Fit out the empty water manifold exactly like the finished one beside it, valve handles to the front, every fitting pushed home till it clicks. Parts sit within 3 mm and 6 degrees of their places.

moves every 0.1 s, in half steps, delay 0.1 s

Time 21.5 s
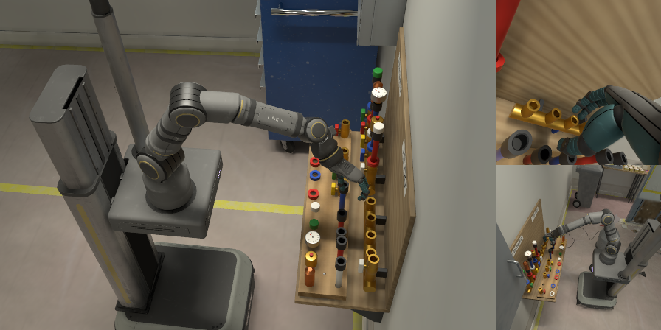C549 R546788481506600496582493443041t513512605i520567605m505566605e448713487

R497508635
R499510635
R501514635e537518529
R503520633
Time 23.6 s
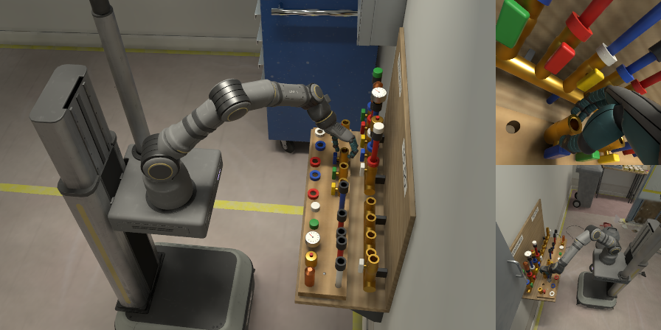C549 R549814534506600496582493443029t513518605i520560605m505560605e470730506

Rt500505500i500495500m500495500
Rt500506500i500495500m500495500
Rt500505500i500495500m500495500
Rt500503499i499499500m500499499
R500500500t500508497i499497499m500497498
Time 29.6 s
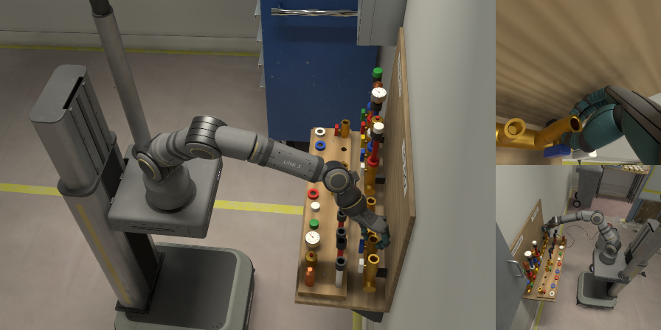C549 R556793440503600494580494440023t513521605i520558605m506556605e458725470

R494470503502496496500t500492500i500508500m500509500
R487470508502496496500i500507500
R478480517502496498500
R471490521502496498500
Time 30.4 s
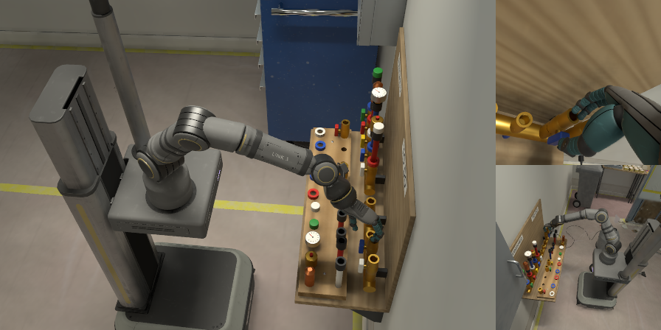C549 R550790444506600496582493443039t513513605i520565605m506565605e452719472

R498530502
R496540501
R498540500m500501501
R498538500
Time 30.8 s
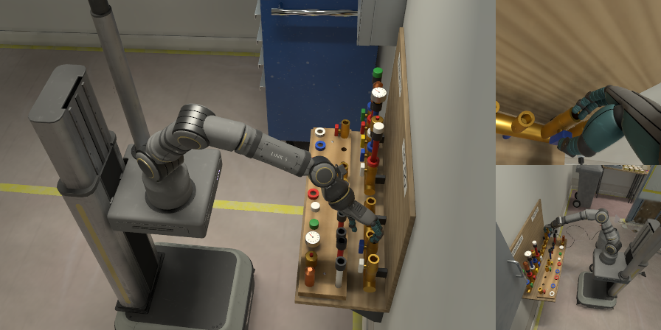C549 R550791444509599494582490443040t513513605i520566605m505566604e452719473

hold
Rm500500502
hold
Rm500501502
R500526500m500501503
R500516500i500500502
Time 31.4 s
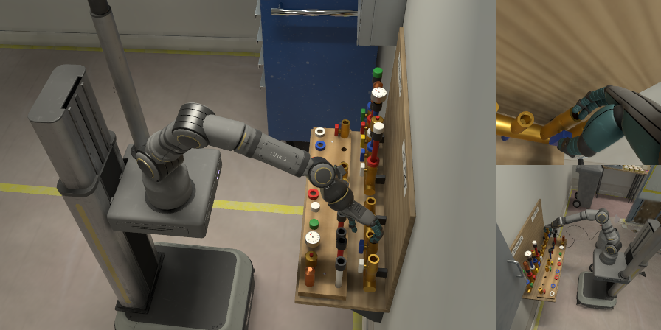C549 R550791444510599494581489443040t513513605i520566605m505566604e452719473

R500506500
R500496500m500502502
R500482504
R500466514
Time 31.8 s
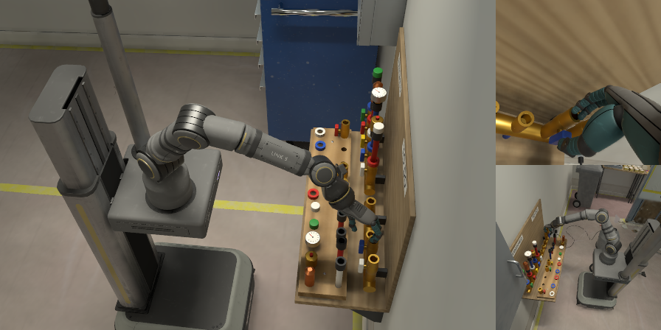C549 R550790444507600495582492443040t513513605i520566607m505566606e452719473

R496462546i500500499
R494472580m500499499
R490490610e487478543
R489504624e491480543
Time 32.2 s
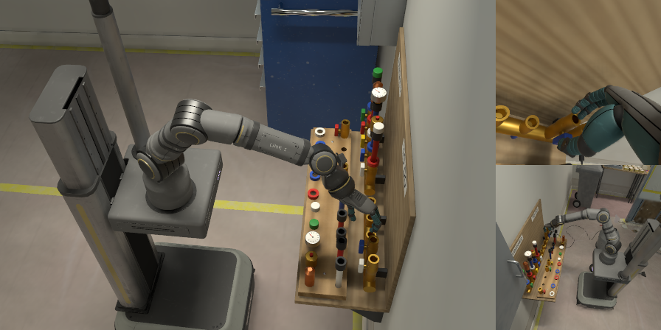C549 R550785453506600496582493443040t513513605i520566606m505566606e449716478

R488516628
R488522628
R488526628
R488530628
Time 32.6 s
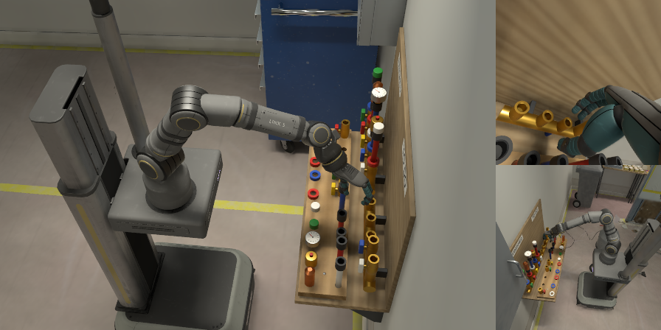C549 R547788476506600496582493443040t513513605i520566606m505566606e449713486

R489542624
R490556614
R493576588
R494590562
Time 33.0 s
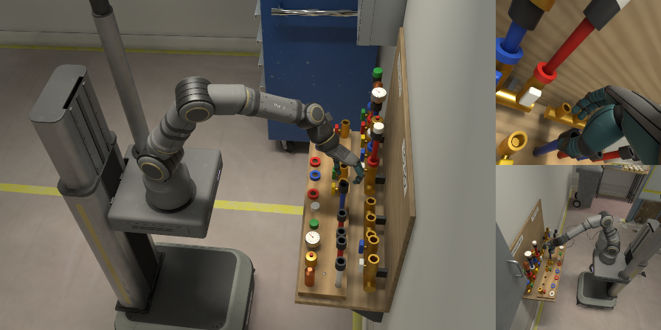C549 R545795497506600496582493443040t513513605i520566606m505566606e454715492

R498586534e543530507
R498568516e534526502
R500538504
R500516500
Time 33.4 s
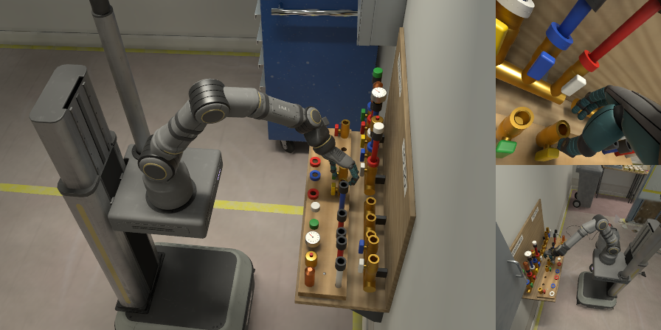C549 R545809503506600496582493443040t513513605i520566606m505566606e460720493

hold
hold
hold
R500510500t500505500i500494500m500494500
R500518500
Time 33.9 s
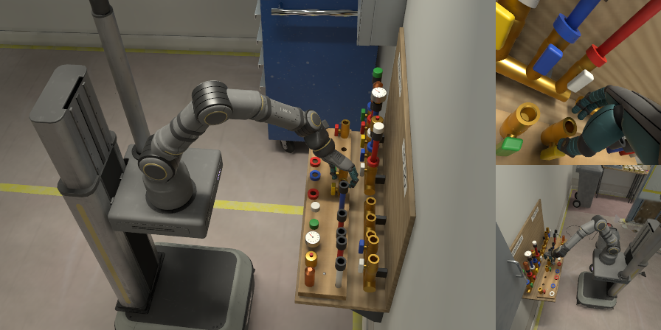C549 R545811503506600496582493443040t513513605i520566606m505566606e461720493

R500520500t500505500i500494500m500494500
R500514498t500505500i500494500m500494500
Rt500504500i500494500m500494500
Rt500504500i500494500m500494500
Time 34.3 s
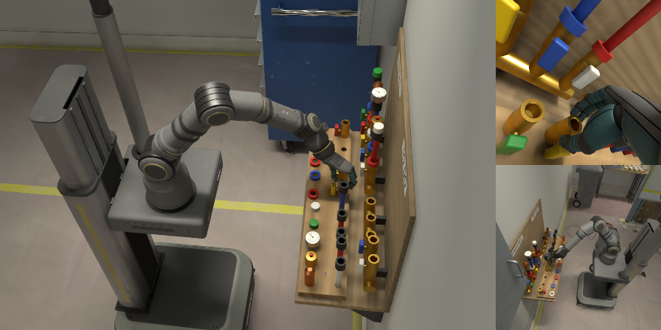C549 R545814504506600496582493443026t513519605i520558606m505558606e462721493

R500500500t500505500i500493500m500494500
Rt499500500i500499500m500494500
Rt500504499i499497499m500498499
Rt501510497i499495498m500497497
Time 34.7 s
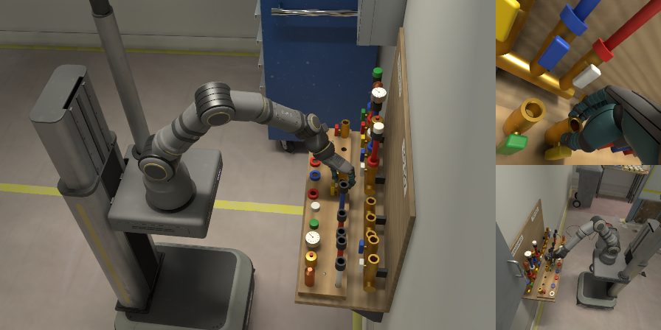C549 R545814504506600496582493443021t513520605i520554606m505553607e462721493

Rt501514496i499494498m500496497
R500496498t501511497i499495498m500496498
R500480498i499494498m500495498
R500458498t501511497
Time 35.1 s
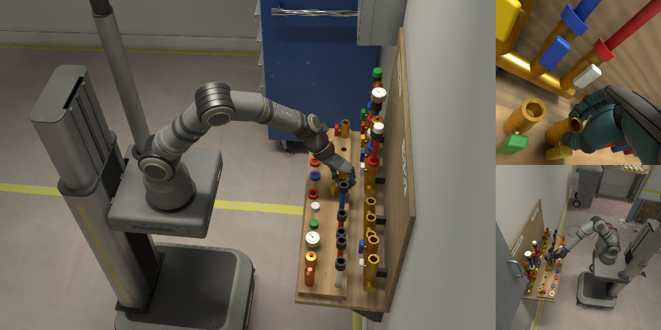C549 R545814504506600496582493443019t513522604i520554605m505553605e462721493

R500430498
R500408496
R501386492t502513497i499493498m499494498
R504374484t502514497i499492498m499493498
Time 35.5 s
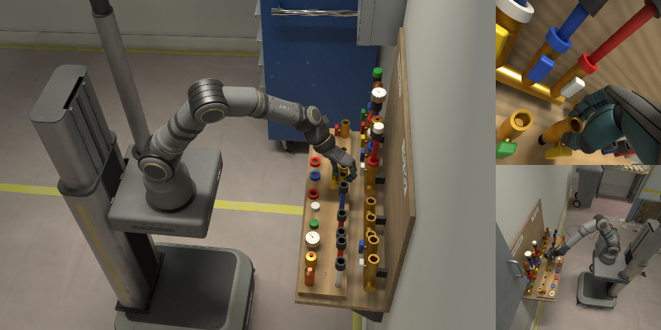C549 R545801503506600496582493443019t513522604i520554605m506553605e455716493

R507370473
R511376457
R516404434t502515496
R521436412
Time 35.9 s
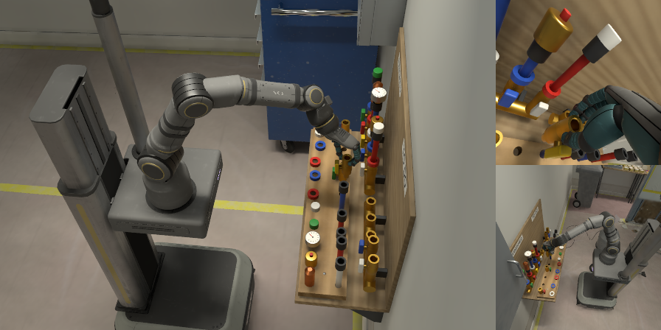C549 R547779498506600496582493443018t513522605i520554605m505552605e448712492

R526474390e505508462
R530500377
R533518369
R532526371
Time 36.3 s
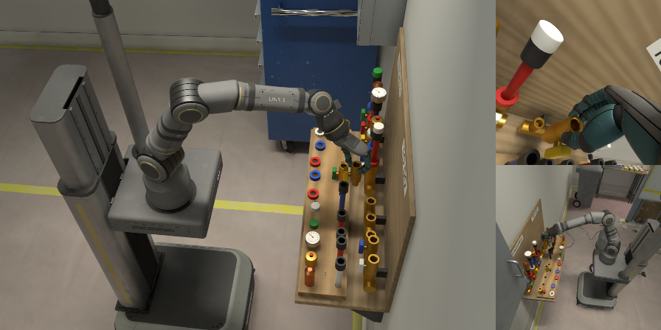C549 R551775479505600496582493443018t513522604i520554606m505552605e450714485

R532536377
R528544389
R520550420
R510548451
